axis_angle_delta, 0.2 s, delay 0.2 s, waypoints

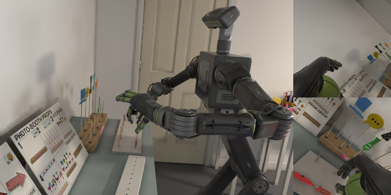R 420 -111 892, 5 0 -100, 100 -5 5, 17, tips 15 31 124, 24 63 126, 6 63 125, -10 41 66, -21 39 60. L 446 423 1107, 55 -56 -62, -43 44 -79, 96, tips 15 12 123, 21 -106 124, 4 -106 125, -13 -107 122, -28 -104 102. Base. Camera 452 1234 1371, -6 -97 -24, -100 5 8

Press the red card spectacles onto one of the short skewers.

right position: -2.1 0.8 -1.8; rotation: -0.76 -0.22 0.61 0.7; gripper: 1.7; thumb: 0.0 0.0 0.0; index: 0.0 0.0 0.0; middle: 0.1 0.1 -0.1; ring: 0.0 0.0 0.0; little: 0.0 0.1 0.0
left position: 0.0 0.0 0.0; rotation: -0.44 0.74 -0.50 0.7
base: 0.0 0.0 0.0
